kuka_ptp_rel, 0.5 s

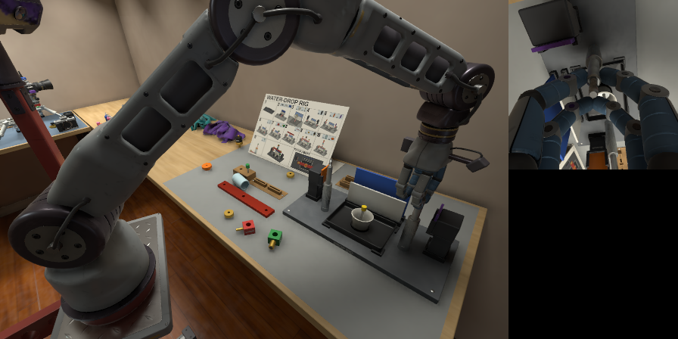R joints 12 45 70 0 65 157, 976 -138 936, 1 0 -100, -98 -21 -1, 10, tips 18 -12 146, 18 14 146, -18 5 146, -18 -7 146. Torso joints 353. Base. Camera 489 -401 1291, 30 80 -52, 92 -38 -6

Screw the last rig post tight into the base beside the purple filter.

PTP_REL {A1 -0.03, A2 0.34, A3 -0.73, A4 0.14, A5 0.47, A6 6.97}
GRIP(17.6)
SET_thumb({thumb_x -0.2, thumb_y -7.4, thumb_z 0.5})
SET_index({index_x 0.0, index_y 7.2, index_z 0.4})
SET_middle({middle_x 0.0, middle_y 7.3, middle_z 0.6})
SET_ring({ring_x 0.0, ring_y -7.3, ring_z 0.6})
